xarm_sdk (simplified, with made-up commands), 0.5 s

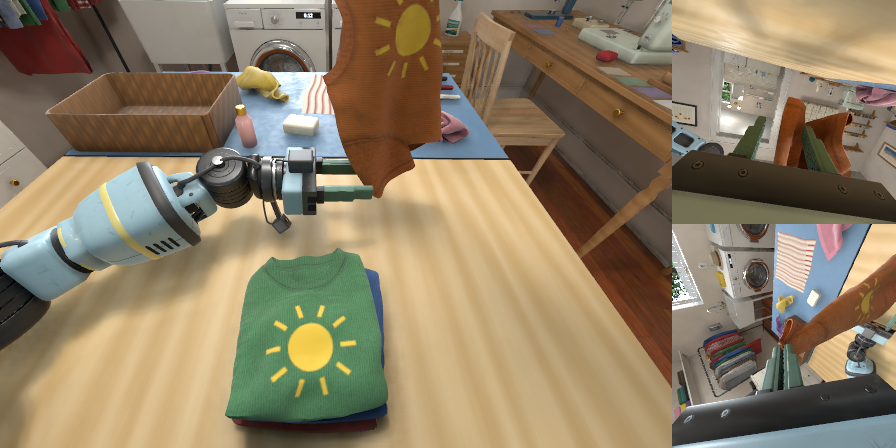R 604 -56 1306, 69 38 -62, -54 -31 -78, 3. L 572 -35 898, 8 -100 -6, 100 8 -1, 50. Base. Camera 232 1 1172, 67 1 -75, 2 -100 0
right.set_servo_cartesian([604.3, -55.8, 1306.5, -128.4, -0.6, -60.5])
right.set_gripper_position(23)
left.set_servo_cartesian([572.2, -35.2, 897.9, -174.4, 86.7, 100.1])
left.set_gripper_position(388)
base.move(0.0, 0.0, 0.0)

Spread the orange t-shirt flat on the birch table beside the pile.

right.set_servo_cartesian([604.2, -55.7, 1306.6, -128.3, -0.6, -60.5])
right.set_gripper_position(3)
left.set_servo_cartesian([572.7, -48.0, 898.1, -174.4, 86.8, 100.2])
